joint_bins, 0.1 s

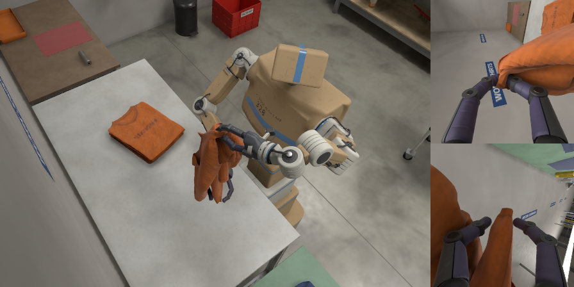R joints 50 5 -79 94 17 -36 -46, 490 143 330, 70 70 -9, -71 71 0, 35, tips 0 -26 146, 0 26 147. L joints 135 26 -88 39 -62 64 77, 492 137 750, 26 -93 -26, -6 25 -97, 0, tips 0 9 147, 0 -7 148. Torso joints 588. Base. Camera 888 606 1558, -36 -45 -82, -80 60 3

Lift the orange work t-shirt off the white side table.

128 128 128 128 128 128 128 53 128 129 128 128 127 128 128 128 128 128 128 128 128 0 128 128 128 128 128 128 128 128 128 128
